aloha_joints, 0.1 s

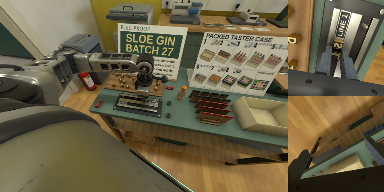R joints 154 85 -128 129 -70 107 -135, 286 -339 256, 0 0 -100, 0 100 0, 110. L joints 61 52 -74 119 -109 91 -6, 367 195 43, 0 0 -100, -94 -34 0, 18. Torso joints 408. Base. Head 31 52. Camera 104 39 454, 53 32 -79, 52 -85 0
[1.062, 0.913, -1.299, 2.078, -1.902, 1.595, -0.101, 0.16, 2.694, 1.490, -2.238, 2.244, -1.218, 1.873, -2.363, 1.00, 0.408, 0.000, 0.000, 0.000, 0.550, 0.907]

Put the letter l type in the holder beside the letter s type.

[1.056, 0.910, -1.303, 2.074, -1.911, 1.589, -0.102, 0.13, 2.694, 1.490, -2.238, 2.244, -1.218, 1.873, -2.363, 1.00, 0.408, 0.000, 0.000, 0.000, 0.549, 0.907]
